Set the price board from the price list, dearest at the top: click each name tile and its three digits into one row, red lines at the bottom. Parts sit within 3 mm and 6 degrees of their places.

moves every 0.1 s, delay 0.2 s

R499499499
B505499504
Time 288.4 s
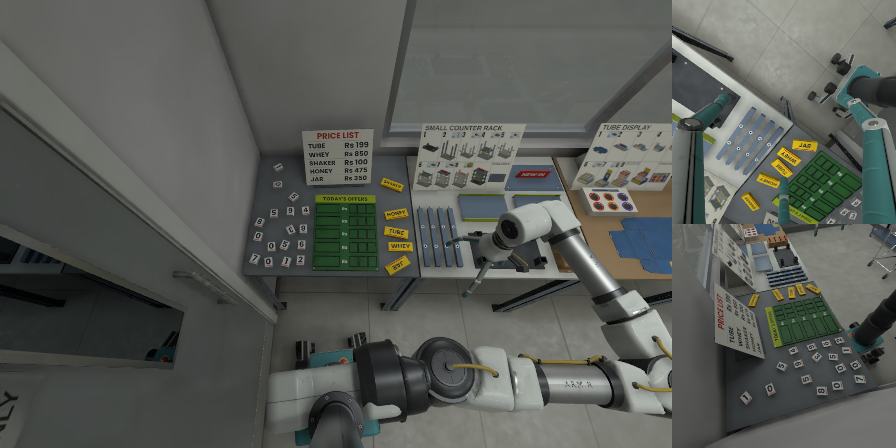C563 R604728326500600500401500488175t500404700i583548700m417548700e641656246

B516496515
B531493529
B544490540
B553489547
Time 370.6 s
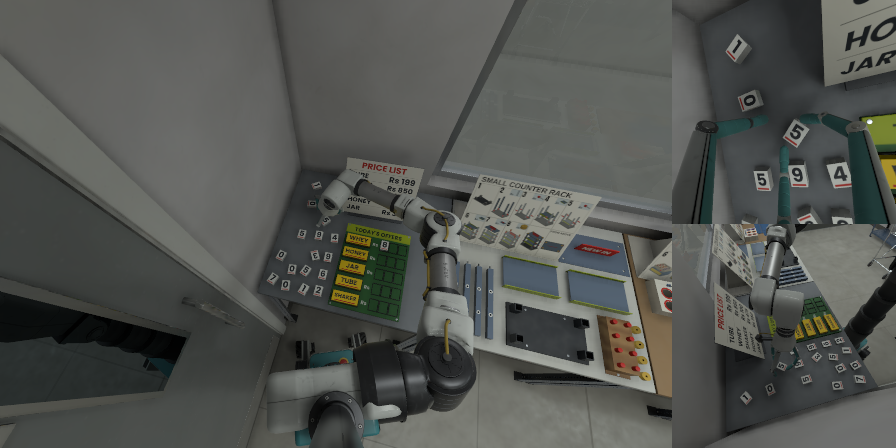C563 R484784404481594527555533423056t500466700i530517700m471517700e570691338

R500506496
R500508497
R500509498
R499508499
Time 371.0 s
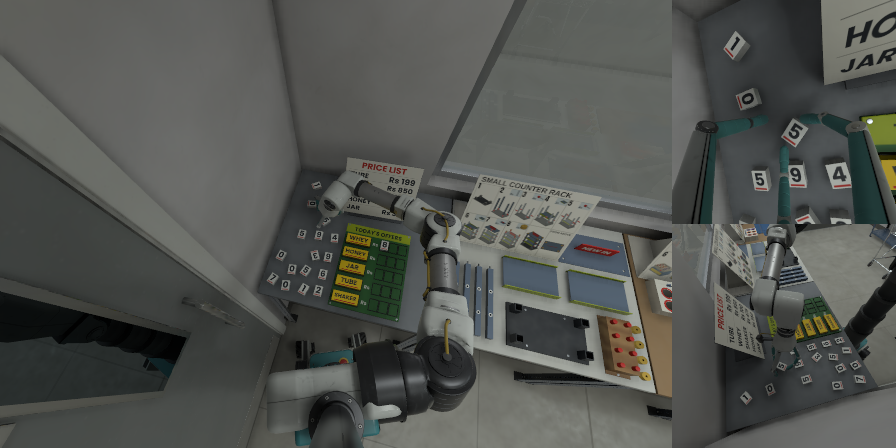C563 R484786403481594526555533423056t500466700i530517700m471517700e570692337

R499506499
R499504499t500503500i497499500m503498500
R500502498t500505500i495498500m504497500
R500500497t500505500m504497500
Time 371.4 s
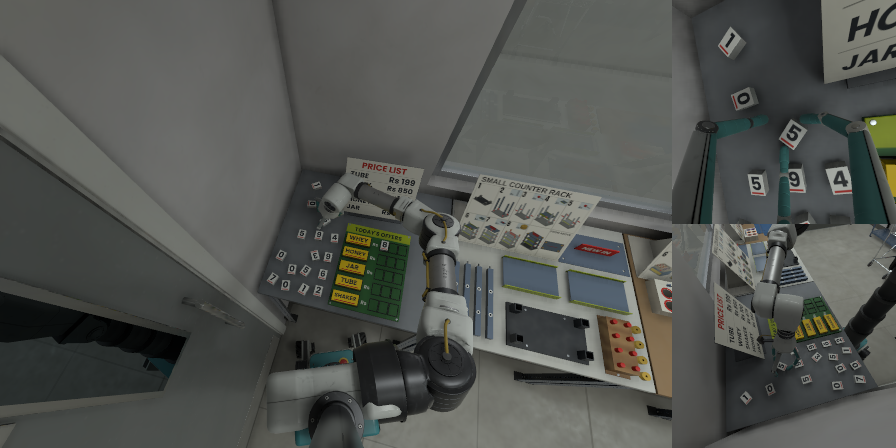C563 R484789403481594526555533423054t500467700i530517700m471517700e570693337

R500498497t500505499i495497499m506497499
R500495498t500517495i479488493m522488493
R500489499t500527491i465480486m535480486
R501483499500499500500t500495502i499502501m499502501
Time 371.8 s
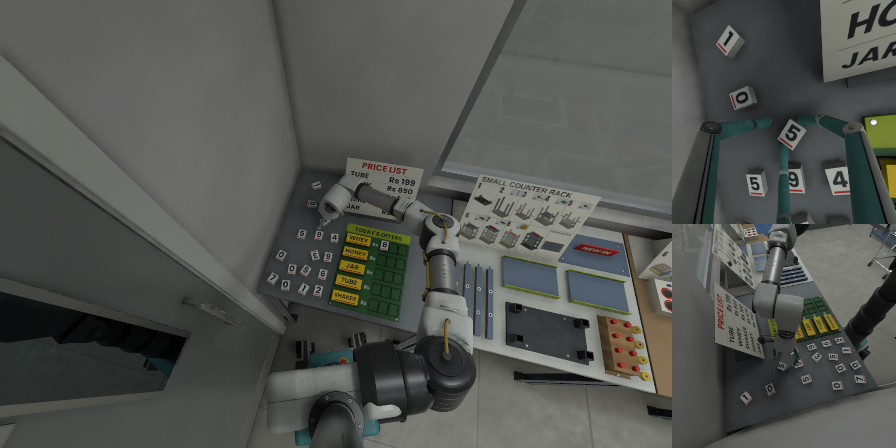C563 R484789402481594526556533424039t500477698i525512699m476512699e570694337

R507475495500496500500t500484505i500507502
R516470491500493500500t500479506i501509502m497510502
R532472483500489500500t500494501i499505500m500506500
R546479477500486500500t500500499i498504500m501504500
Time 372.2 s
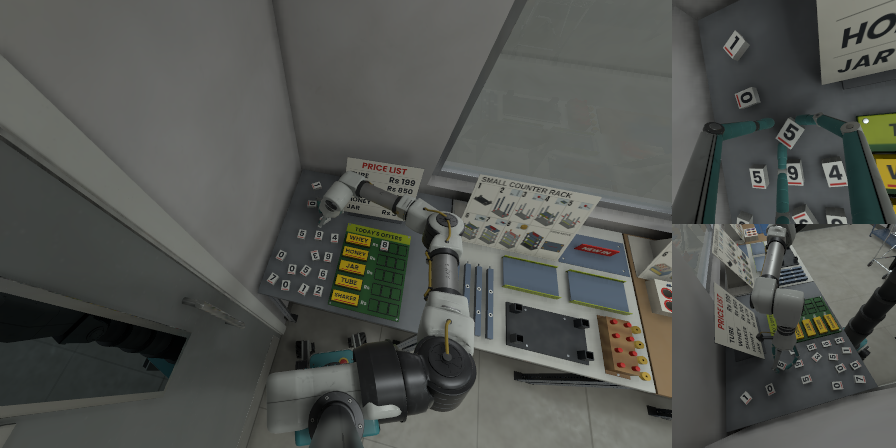C563 R487782401480594526558533425045t500472700i525514700m474514700e574691337

R557488472500484500500t500503500i498502500m502503500
R561494469500483500500t500502500m502500500
R563497469500482500500i498499499m503499499
R563498468499482500500i498498499m503498499e556490464
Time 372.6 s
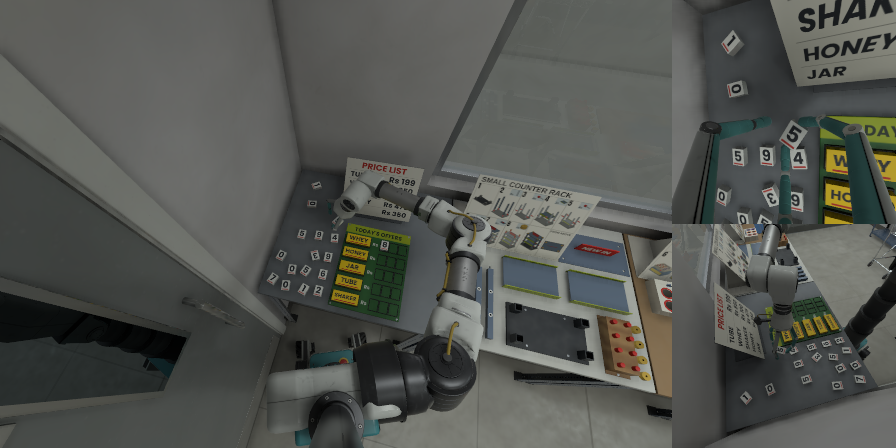C563 R502778394476594523569533436047t500472700i525517700m474518700e592687330

R563499469499482500500i498497499m503498499
R563499468499483500500m503497499
R562499468500483500500i497498500
R562499469500483500500
